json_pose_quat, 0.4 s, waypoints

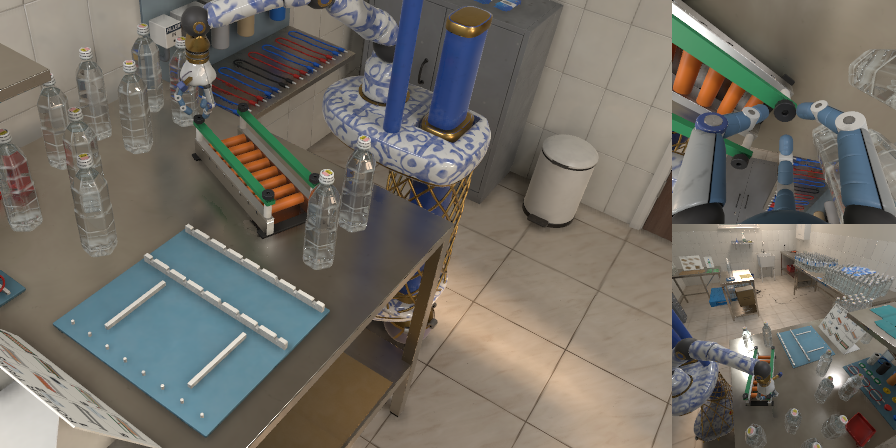R 335 524 158, 0 1 -100, 98 -22 0, 40, tips 0 -28 146, 25 10 145, -23 17 146. Base. Camera -821 1690 1200, 38 -65 -66, -82 -57 9
{"arm": {"position": [0.335, 0.524, 0.158], "rotation": [0.004, -0.781, -0.624, -0.004], "gripper": 0.040, "thumb": [0.000, -0.028, 0.146], "index": [0.025, 0.010, 0.145], "middle": [-0.023, 0.017, 0.146]}, "base": [0.000, 0.000, 0.000]}

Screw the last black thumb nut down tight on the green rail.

{"arm": {"position": [0.313, 0.482, 0.254], "rotation": [0.004, -0.781, -0.624, -0.003], "gripper": 0.060, "thumb": [0.000, -0.037, 0.146], "index": [0.033, 0.019, 0.146], "middle": [-0.032, 0.019, 0.146]}}
